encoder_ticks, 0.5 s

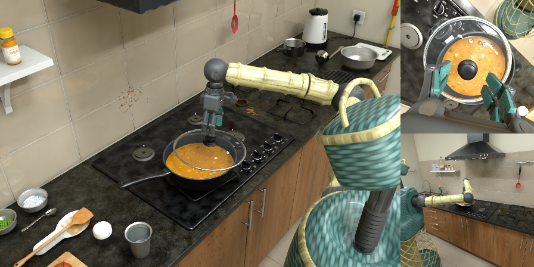R joints 154 87 39 108 -79 -98 21, 580 -592 218, 3 8 -100, 0 100 8, 75. Torso joints 630. Base. Camera 162 608 1098, 29 -76 -58, -94 -35 -1
3796,3032,2497,3277,1144,932,2288,75,630,0,0,2048

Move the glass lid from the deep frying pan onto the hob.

3772,3044,2474,3294,1121,983,2292,75,630,0,0,2048
